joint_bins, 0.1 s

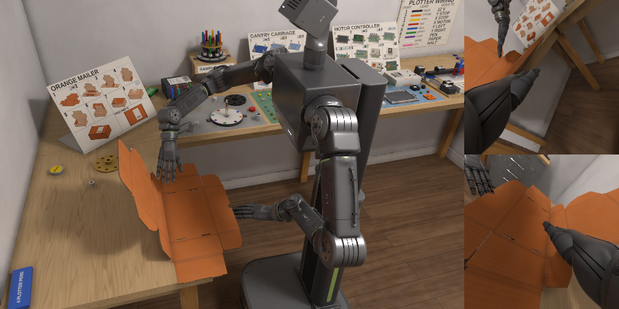R joints 50 50 -67 98 89 -54 -43, 477 -148 909, 0 1 -100, 21 98 1, 25, tips 47 87 62, 23 121 81, 3 129 85, -15 121 82, -34 105 70. L joints 10 48 -94 122 -48 -51 81, 217 50 782, 22 -17 -96, -76 58 -28, 25, tips 47 -87 63, 22 -120 81, 4 -129 86, -15 -122 82, -34 -103 71. Torso joints 800. Base. Camera 522 986 1769, -18 -80 -57, -98 22 1

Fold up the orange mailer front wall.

130 117 125 127 115 128 144 79 128 128 128 128 128 128 128 128 128 128 128 128 128 128 128 128 128 128 128 128 128 128 78 128 128 128 128 128 128 128 128 128 128 128 128 128 128 128 128 128 128 128
